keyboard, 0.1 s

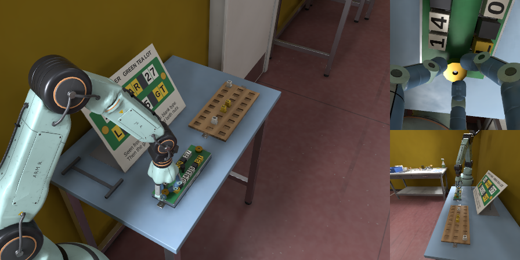R -101 1001 717, -1 100 0, 62 1 -78, 23, tips 0 -19 147, 18 5 146, -15 14 147. Base. Camera 1049, 0 71 71, 100 0 0

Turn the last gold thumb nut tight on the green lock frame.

> r17 z8 thumb 0 -5 0 index 4 3 0 middle -4 2 0
